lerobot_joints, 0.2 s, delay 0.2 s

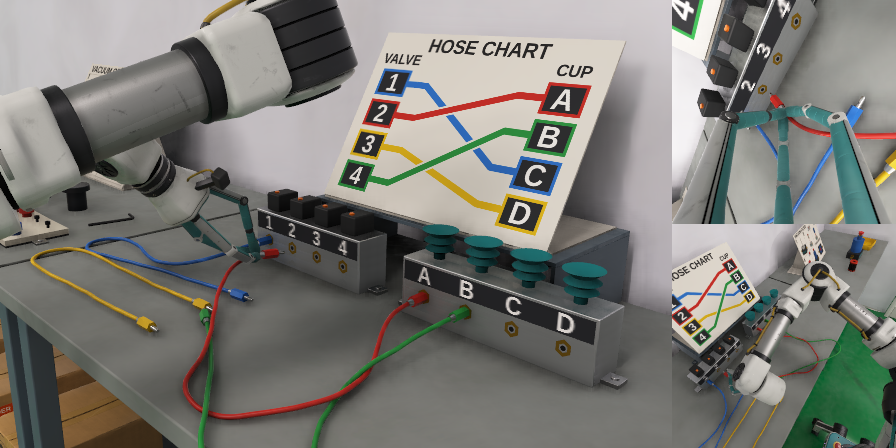R joints 121 19 -106 113 -125 83 104, 638 21 869, 74 -4 -67, -67 4 -74, 0, tips 0 -1 199, 5 4 200, -6 2 200. Torso joints 201. Base. Camera -21 -803 1230, 69 67 -29, 70 -71 1
{"j1.pos": 120.6, "j2.pos": 18.6, "j3.pos": -105.8, "j4.pos": 113.5, "j5.pos": -124.9, "j6.pos": 82.5, "j7.pos": 104.0, "grip.pos": 0, "thumb_x.pos": 0.0, "thumb_y.pos": -1.4, "thumb_z.pos": 198.5, "index_x.pos": 5.2, "index_y.pos": 4.2, "index_z.pos": 200.3, "middle_x.pos": -5.9, "middle_y.pos": 2.0, "middle_z.pos": 199.8, "t1.pos": 201.1, "forward.pos": 0.0, "left.pos": 0.0, "turn_left.pos": 0.0}

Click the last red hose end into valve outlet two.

{"j1.pos": 119.8, "j2.pos": 19.3, "j3.pos": -108.5, "j4.pos": 116.4, "j5.pos": -133.8, "j6.pos": 81.2, "j7.pos": 105.6, "grip.pos": 46, "thumb_x.pos": 0.0, "thumb_y.pos": 38.0, "thumb_z.pos": 175.9, "index_x.pos": -45.1, "index_y.pos": -25.6, "index_z.pos": 163.6, "middle_x.pos": 44.1, "middle_y.pos": -25.7, "middle_z.pos": 164.4, "t1.pos": 201.1, "forward.pos": 0.0, "left.pos": 0.0, "turn_left.pos": 0.0}
